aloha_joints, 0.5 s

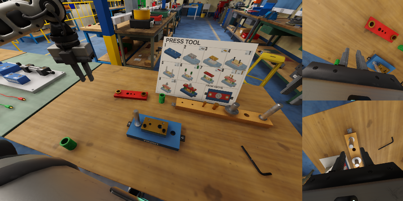R joints 98 52 -86 73 92 -102 -71, 517 -357 165, -1 1 -100, -100 -5 1, 45. L joints 117 80 -99 112 -79 104 -124, 360 380 183, 0 0 -100, 41 -91 0, 22. Torso joints 414. Base. Head 19 46. Camera 116 26 408, 66 22 -72, 32 -95 0
[2.034, 1.399, -1.726, 1.947, -1.387, 1.819, -2.157, 0.20, 1.708, 0.899, -1.496, 1.266, 1.607, -1.774, -1.242, 0.41, 0.414, 0.000, 0.000, 0.000, 0.328, 0.800]

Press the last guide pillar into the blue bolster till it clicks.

[2.033, 1.399, -1.726, 1.947, -1.387, 1.819, -2.157, 0.20, 1.668, 0.908, -1.501, 1.266, 1.587, -1.730, -1.255, 0.41, 0.414, 0.000, 0.000, 0.000, 0.330, 0.799]
